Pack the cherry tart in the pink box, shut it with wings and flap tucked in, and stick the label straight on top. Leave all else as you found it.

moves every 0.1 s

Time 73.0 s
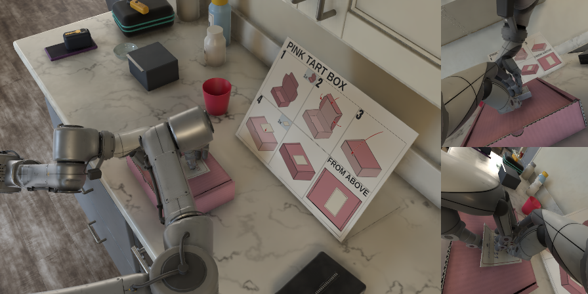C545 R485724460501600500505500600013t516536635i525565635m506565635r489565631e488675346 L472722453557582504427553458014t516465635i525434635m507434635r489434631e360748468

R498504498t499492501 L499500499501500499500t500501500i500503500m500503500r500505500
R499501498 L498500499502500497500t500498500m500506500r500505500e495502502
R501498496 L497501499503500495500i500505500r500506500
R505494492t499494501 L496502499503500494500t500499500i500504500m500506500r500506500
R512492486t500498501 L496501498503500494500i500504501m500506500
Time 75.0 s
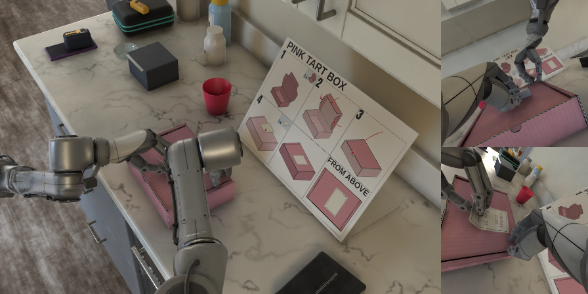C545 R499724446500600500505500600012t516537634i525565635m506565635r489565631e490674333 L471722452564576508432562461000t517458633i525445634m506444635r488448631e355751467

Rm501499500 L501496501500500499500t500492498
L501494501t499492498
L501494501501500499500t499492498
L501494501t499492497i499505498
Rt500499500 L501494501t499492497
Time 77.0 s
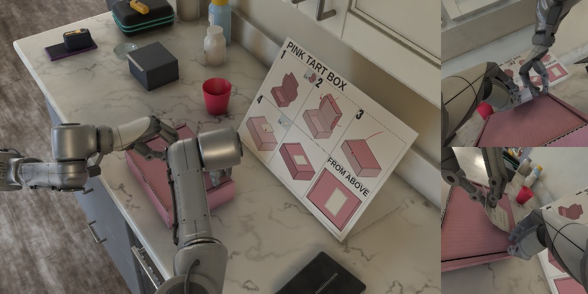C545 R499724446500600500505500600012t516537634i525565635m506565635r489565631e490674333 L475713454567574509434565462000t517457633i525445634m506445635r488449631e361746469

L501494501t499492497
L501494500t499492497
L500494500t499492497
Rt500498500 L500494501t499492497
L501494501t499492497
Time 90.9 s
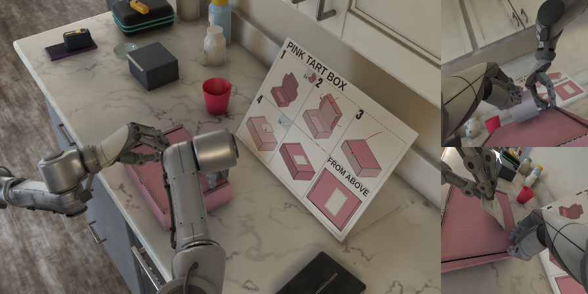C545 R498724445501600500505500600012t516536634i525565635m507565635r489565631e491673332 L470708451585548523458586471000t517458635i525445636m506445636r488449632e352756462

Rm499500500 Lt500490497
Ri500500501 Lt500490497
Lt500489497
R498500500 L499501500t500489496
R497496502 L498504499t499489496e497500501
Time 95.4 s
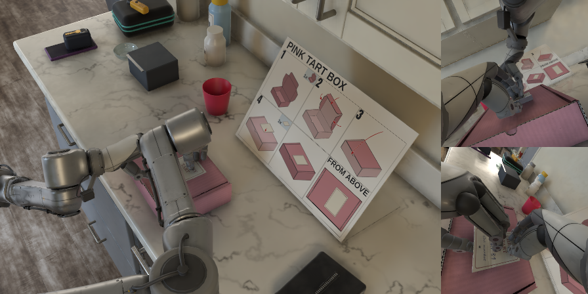C545 R484724459501600501505499600010t516538634i525564635m507565635r489565631e489674345 L470721450571569515441570460022t515472633i525433636m507433636r488433631e354755463

L500500501499500502500t500500501
R497505498t500498500 Lt500499501
L500500501499500501500t500498501
R497505498 Lt500498501
R497505498i501503500 L500500501499500501500
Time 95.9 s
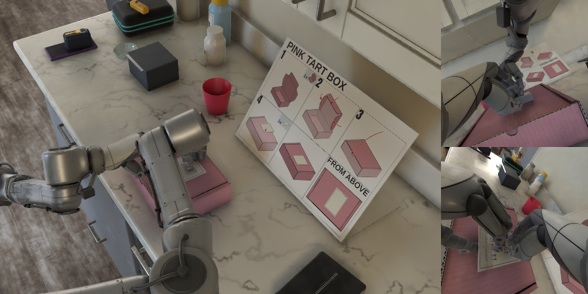C545 R484724459501600501506499600012t516536634i525563636m507565635r489565631e489674345 L470721450569571514439567458019t515468634i525433636m507433636r488433631e355754463

L500500501500500501500
R498505498 L500500501500500501500
Rt500500501
Ri500502501
Rm499499501
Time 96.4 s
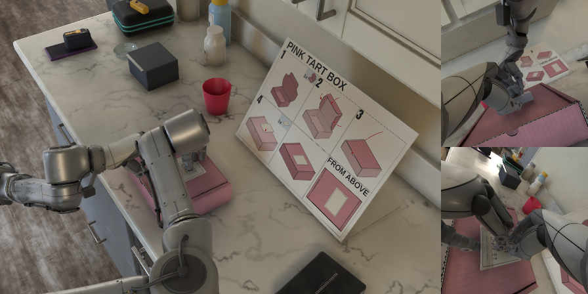C545 R484724459501600500505500600011t516538634i525565635m507565635r489565631e489674345 L470721450568572514438566458018t516468634i525433636m507433636r488433631e355753463

hold
R498505499t500498500
hold
Rm501501500 Lt500499500
Rt500498501i500502501 L499499499t500498500
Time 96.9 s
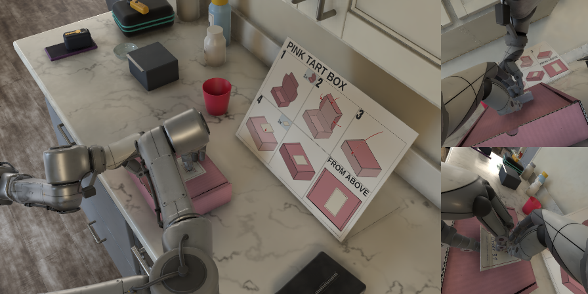C545 R483724459501600501505499600011t516537634i525564635m506564635r489565631e489674345 L470721451568572514438566458018t515468635i525433636m507433636r488433631e355753463

Lt500497500
R499505499 L498498499
R502505500 L496496500
R505505502 L494494499e499496506
R510504505 L491490499e499496506
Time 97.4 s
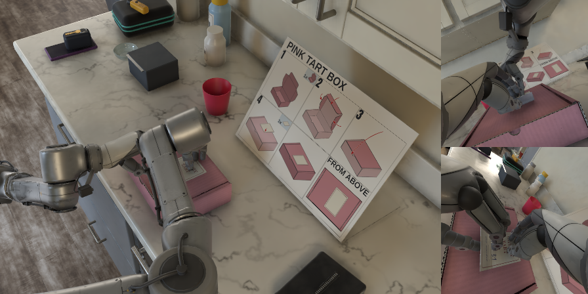C545 R484724459500600500505500600012t516537635i525564636m507565635r489565631e488674346 L469720450568572514438567458016t516466635i525433636m507433636r488433631e355753464

R513504507t500498500 L488488498e499497505
R510504505 L485487499
L481487501
R495505495 L476488504500501500500
R486505490t500501500 L472489506
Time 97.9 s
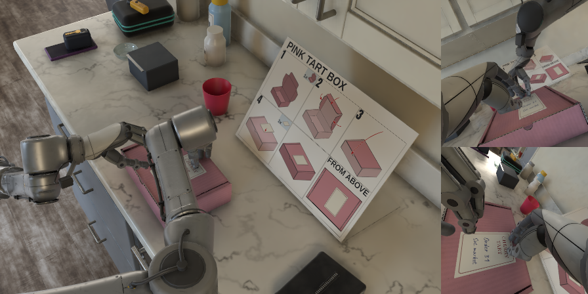C545 R487724461500600500505500600013t516535635i524565636m507565635r489565631e488674347 L460714450568572513438567459016t516465635i525433636m507433636r488433631e353752467

R481505486i501503500 L470490508
R479505486i501502500 L471490509
R479505486 L476491511
R479505487 L481491513500501501500e485493516
R479505487t500499500i500499500 L485491515e486491517
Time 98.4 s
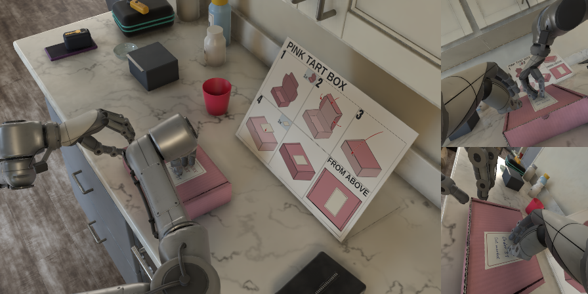C545 R477724454501600501506499600012t516537634i525567636m507565635r489565631e489675342 L446708457568572512437566459016t516465635i525433636m507433636r488433631e344751473

R479504486m499500500 L487491515e487492515
R479504486 L488492515
R481504487 L489492514501501500500
R484503489 L491493512
R488503492t500498500i500499500 L493495508
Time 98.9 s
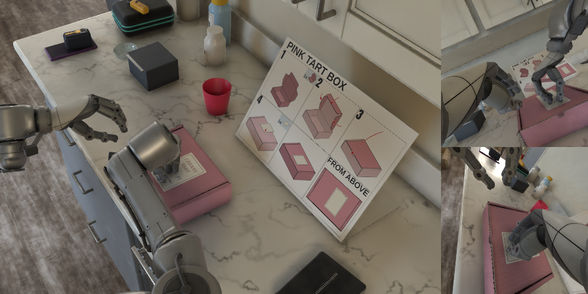C545 R468725449501600501506499600012t516537634i525565635m506565635r489565631e490676338 L441705464568572512437567461016t516465635i525433636m507433636r488433631e337747479

R493503495 L496497504
Rm501500500
Rt500499501
hold
Rm500500501
Rt500500501
Rt500499500 L500500499
hold
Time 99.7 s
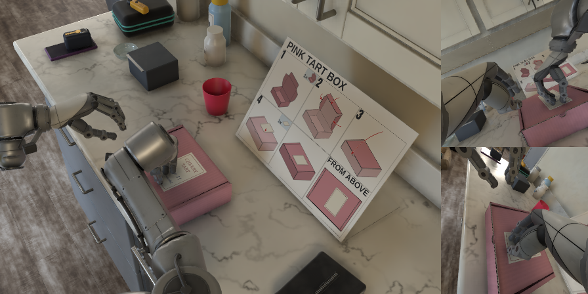C545 R467725448501600500505500600012t516536635i525564635m507564635r489565631e490676337 L441705464568572512437567461016t516465635i525433636m507433636r488433631e336747480

hold
Rm500501500
Rt500501500
Rt500500499i500501500r500501500 Li500501500m500501500r500501500
R499499498t499496500i500505500m500505500r500504500 Lt500503500i500497500m500497500r500497500
R499493498t499491500i500509500m499510500r500508500e501493499 Lt499506500i500494500m500493500r500493500
R501483497t498490500i500513500m499513500r500510500e500487499 L499499500t499509500i500491500m500490500r500490500
R503472493t498490500i500511500m500510500r500510500e500481495 L497497501t498510500i500490500m500490500r500490500
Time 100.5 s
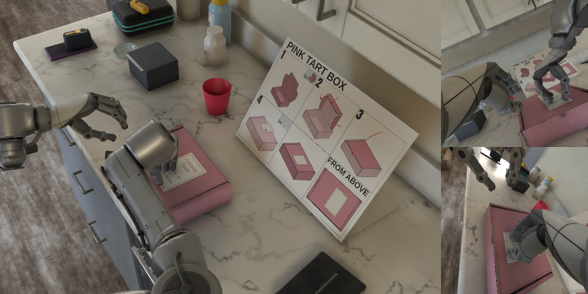C545 R467722448500600500505500600029t515529634i525573635m506574635r489573631e490673337 L441705465568572512437567460028t515471635i525427636m507427636r488426631e336747480

R507469485t498490500i500509500m501509500r500510500e501481485 L494495504t498511499i500489500m500490500r500490500
R513469476t498490500i500509500m501509500r500510500e501481475 L493493508t498511499i500489500m500490500r500490500
R519471469t498490500i500509500m500510500r500511500e500481469 L492491511t498511500i500489500m500489500r500489500
R521473465t498490500i500510500m500510500r500511500e499483463 L490491512t498511500i500490500m500489500r500489500
R522474464t498489499i500510500m500510500r500511500e497483464 L489490513t498511500i500490500m500489500r500489500
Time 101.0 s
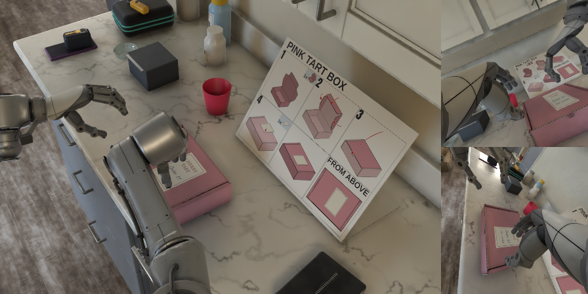C545 R475707436501600500505500600061t512513634i525589635m507590635r489590631e490663323 L437701469568572512437567461063t512489634i525410636m507409636r488409632e332744484

R520475465t498489499i500511500m500510500r500510500 L490490512t498510500i500490500m500489500r500490500
R517480471t498489500i500511500m500510500r500510500 L492491510t498510500i500489500m500490500r500490500
R512486480t498489500i500510500m500511500r500510500 L494494507t498510500i500489500m500490500r500490500
R507492489t499492500i500508500m500509500r500509500 L496496504t499508499m500493499r500492500
hold
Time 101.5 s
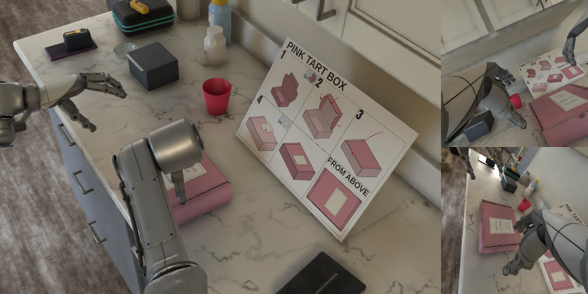C545 R482698423500600500505500600095t510495634i525607635m507607635r489607631e488657310 L434698474568572512437566461096t509505634i525392636m507393636r488392632e329741487

Lm500498500
hold
hold
hold
R499499499
